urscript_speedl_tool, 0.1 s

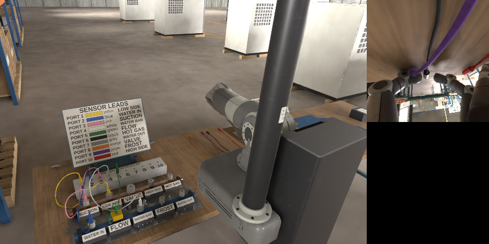R 467 888 1092, 39 78 -49, 87 -13 48, 25, tips 0 -25 158, 30 124 157, 0 23 160, -30 125 157. Base. Camera 898, 1 45 89, 100 -3 0

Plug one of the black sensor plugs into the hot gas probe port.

speedl(in_tool([0.004, 0.004, 0.000, 0.00, 0.00, 0.00]), a=5)
rq_move(212)
set_thumb([0.000, 0.000, 0.000])
set_index([0.000, 0.000, 0.000])
set_middle([0.000, 0.000, 0.000])
set_ring([0.000, 0.000, 0.000])
set_base([0.000, 0.000, 0.00])
